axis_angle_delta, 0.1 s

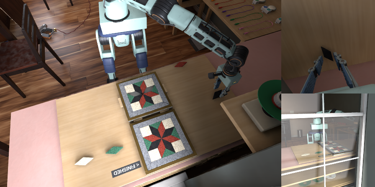R 539 487 62, -3 11 -99, -98 -20 1, 44. Base. Camera 960 16 870, -51 5 -86, 16 99 -4

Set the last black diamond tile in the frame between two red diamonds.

position: 0.1 0.1 -0.4; rotation: 0.79 -0.61 0.01 0.7
base: 0.0 0.0 0.0
